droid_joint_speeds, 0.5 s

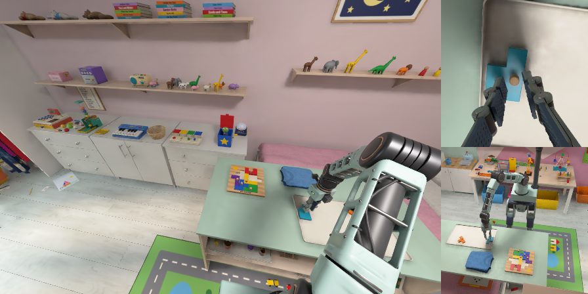R joints 34 58 10 88 -14 36 -41, 517 -255 56, 0 0 -100, 38 -92 -1, 26. Torso joints 442. Base. Camera 5 150 812, 78 14 -61, 17 -98 0

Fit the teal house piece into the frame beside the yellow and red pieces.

[-0.01, 0.06, -0.01, -0.02, -0.01, -0.04, 0.00, 0.81, 0.000, 0.000, 0.000, 0.000]
